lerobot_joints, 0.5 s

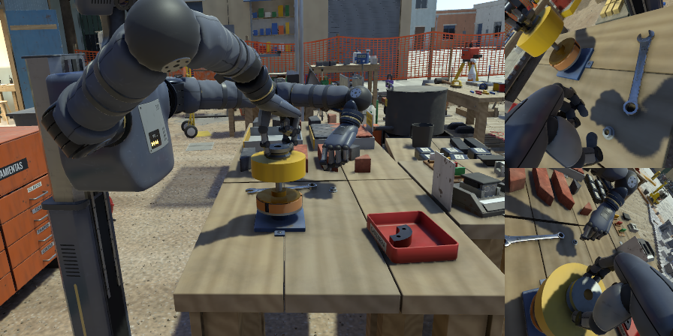R joints 122 34 -105 125 87 -50 46, 418 -3 189, 0 0 -100, 64 77 0, 49, tips 16 14 125, 24 78 126, 6 79 126, -10 43 56, -22 42 51. L joints 85 38 -86 65 122 -94 -97, 556 216 63, 0 0 -100, 57 82 0, 15, tips 17 -26 106, 17 -68 107, 6 -44 74, -10 -41 66, -21 -38 59. Torso joints 641. Base. Camera 509 -911 415, -16 94 -29, 99 15 -5
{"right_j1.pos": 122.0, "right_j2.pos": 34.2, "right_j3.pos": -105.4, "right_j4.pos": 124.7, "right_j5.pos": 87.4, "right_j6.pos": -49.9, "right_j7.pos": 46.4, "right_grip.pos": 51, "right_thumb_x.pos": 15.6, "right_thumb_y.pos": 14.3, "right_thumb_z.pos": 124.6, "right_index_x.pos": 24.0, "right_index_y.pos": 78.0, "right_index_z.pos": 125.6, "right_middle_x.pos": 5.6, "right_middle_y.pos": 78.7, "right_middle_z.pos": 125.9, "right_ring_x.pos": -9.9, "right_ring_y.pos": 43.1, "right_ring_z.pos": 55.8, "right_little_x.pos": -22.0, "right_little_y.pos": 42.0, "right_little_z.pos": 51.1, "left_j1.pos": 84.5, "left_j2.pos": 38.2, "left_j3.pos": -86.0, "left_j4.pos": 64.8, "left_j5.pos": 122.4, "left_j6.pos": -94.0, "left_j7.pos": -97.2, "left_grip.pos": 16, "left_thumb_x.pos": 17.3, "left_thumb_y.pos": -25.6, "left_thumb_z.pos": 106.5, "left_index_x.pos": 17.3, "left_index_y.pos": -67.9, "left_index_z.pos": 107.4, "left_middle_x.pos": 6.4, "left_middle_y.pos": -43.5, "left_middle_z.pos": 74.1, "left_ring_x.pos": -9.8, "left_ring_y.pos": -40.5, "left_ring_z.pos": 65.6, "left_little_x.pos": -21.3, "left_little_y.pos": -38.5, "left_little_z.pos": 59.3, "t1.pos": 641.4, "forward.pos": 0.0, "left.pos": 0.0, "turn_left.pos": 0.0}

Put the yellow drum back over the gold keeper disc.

{"right_j1.pos": 117.6, "right_j2.pos": 33.3, "right_j3.pos": -109.7, "right_j4.pos": 127.0, "right_j5.pos": 76.5, "right_j6.pos": -47.0, "right_j7.pos": 52.8, "right_grip.pos": 36, "right_thumb_x.pos": 17.4, "right_thumb_y.pos": 51.0, "right_thumb_z.pos": 113.8, "right_index_x.pos": 21.9, "right_index_y.pos": 58.6, "right_index_z.pos": 121.6, "right_middle_x.pos": 6.1, "right_middle_y.pos": 60.3, "right_middle_z.pos": 119.4, "right_ring_x.pos": -10.0, "right_ring_y.pos": 43.2, "right_ring_z.pos": 55.4, "right_little_x.pos": -21.6, "right_little_y.pos": 42.1, "right_little_z.pos": 51.3, "left_j1.pos": 79.8, "left_j2.pos": 38.2, "left_j3.pos": -86.7, "left_j4.pos": 64.4, "left_j5.pos": 120.4, "left_j6.pos": -88.9, "left_j7.pos": -99.1, "left_grip.pos": 16, "left_thumb_x.pos": 17.3, "left_thumb_y.pos": -26.2, "left_thumb_z.pos": 107.0, "left_index_x.pos": 17.3, "left_index_y.pos": -67.9, "left_index_z.pos": 107.3, "left_middle_x.pos": 6.4, "left_middle_y.pos": -43.4, "left_middle_z.pos": 74.3, "left_ring_x.pos": -9.9, "left_ring_y.pos": -40.5, "left_ring_z.pos": 65.4, "left_little_x.pos": -20.6, "left_little_y.pos": -38.7, "left_little_z.pos": 58.7, "t1.pos": 642.5, "forward.pos": 0.1, "left.pos": 0.0, "turn_left.pos": 0.0}
